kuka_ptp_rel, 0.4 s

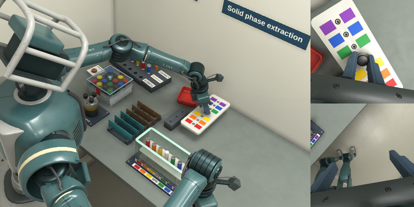R joints 103 77 -83 110 -80 108 -145, 382 -380 276, 0 0 -100, 0 -100 0, 110. L joints 89 16 -110 46 -82 56 17, 687 156 88, 33 -9 -94, -24 -97 1, 21. Torso joints 442. Base. Camera 59 -855 1188, 27 68 -68, 95 -32 6

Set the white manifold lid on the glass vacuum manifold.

R: PTP_REL {A1 -0.08, A2 0.03, A3 -0.04, A4 0.01, A5 -0.06, A6 -0.10, A7 -0.04}
L: PTP_REL {A1 8.76, A2 3.49, A3 0.06, A4 10.42, A5 1.59, A6 5.26, A7 2.46}
L: GRIP(0.0)
